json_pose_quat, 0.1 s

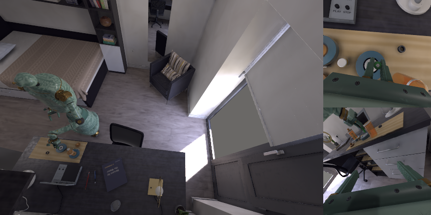R 197 -91 783, 70 61 -37, 52 -79 -31, 110. L 532 208 841, 50 -2 -87, -3 -100 0, 17. Base. Camera 596 1337 2445, -52 -3 -85, -24 97 11
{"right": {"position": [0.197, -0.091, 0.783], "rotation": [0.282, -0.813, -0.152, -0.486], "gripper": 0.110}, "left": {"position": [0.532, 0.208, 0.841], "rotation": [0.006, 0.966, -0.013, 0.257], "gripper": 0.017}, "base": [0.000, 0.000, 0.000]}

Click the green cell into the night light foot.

{"left": {"position": [0.522, 0.219, 0.831], "rotation": [0.005, 0.967, -0.013, 0.256], "gripper": 0.000}}
